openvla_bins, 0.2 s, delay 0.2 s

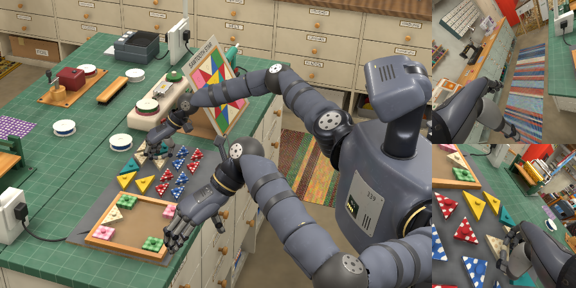R -190 52 2051, -1 83 56, -98 11 -18, 3, tips 18 32 105, 19 58 107, 6 44 73, -10 41 65, -21 39 59. L -44 195 1315, -1 83 56, 94 -19 30, 96, tips 15 12 123, 21 -106 124, 4 -106 125, -13 -107 122, -28 -104 102. Camera 2064, 1 -83 -56

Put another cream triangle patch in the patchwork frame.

129 118 113 128 128 128 0 128 128 128 127 127 128 128 128 127 128 128 126 128 129 126 128 128 128 128 128 128 255 128 128 128 128 128 128 128 128 128 128 128 128 128 128 128
